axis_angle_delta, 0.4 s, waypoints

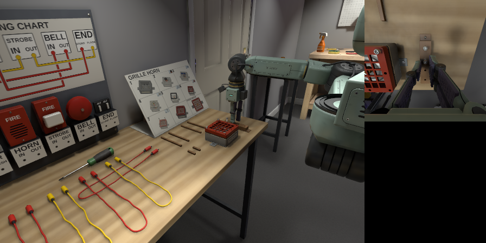R 669 -195 48, 0 0 -100, 20 -98 0, 17. Base. Camera 131 483 449, 73 -52 -44, -60 -80 -6

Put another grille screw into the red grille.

position: 0.0 0.0 0.0; gripper: 0.0
base: 0.0 0.0 0.0
